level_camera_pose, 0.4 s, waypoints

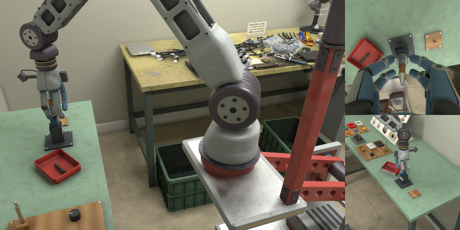R -372 493 831, 0 100 0, -11 0 99, 31, tips 19 -24 147, 18 23 147, -18 23 147, -18 -24 146. Camera 613, 0 52 85, 100 0 0
R407623458500600500489500599031t500500500i500500500m500500500r500500500

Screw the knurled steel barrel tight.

R406623461500600500418500557030t500501500i500499500m500499500r500501500
